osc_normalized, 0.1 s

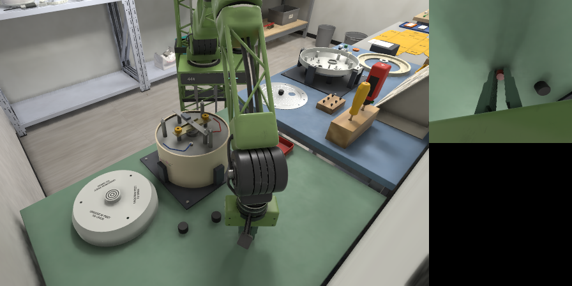R 1028 83 -5, 0 0 -100, -6 -100 0, 15. Base. Camera 1347 -14 585, -75 4 -66, 5 100 0

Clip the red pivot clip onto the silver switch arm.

[-0.001, 0.000, 0.117, 0.007, 0.000, 0.021, 1.00, 0.000, 0.000, 0.000]
